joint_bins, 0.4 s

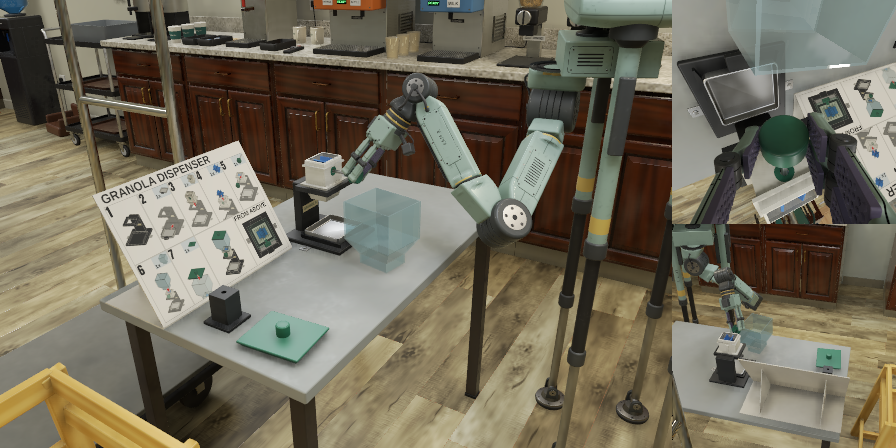R joints -76 55 53 132 132 112 -172, 681 202 193, 58 17 -79, 32 85 42, 40. Torso joints 615. Base. Camera 375 1539 686, 24 -88 -42, -97 -25 -4

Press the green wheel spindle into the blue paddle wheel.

147 129 125 114 140 127 128 66 128 128 128 128
